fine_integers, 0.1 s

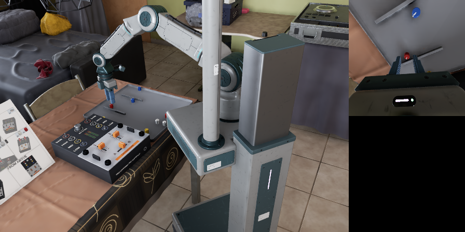R 586 368 55, 1 0 -100, -96 -28 -1, 32. Base. Camera -800 528 842, 78 -28 -56, -37 -93 -6
58578,36828,5452,-25104,18839,-69,3231,0,0,0

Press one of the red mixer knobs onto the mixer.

58513,36918,5433,-25097,18839,-97,3231,0,4,2
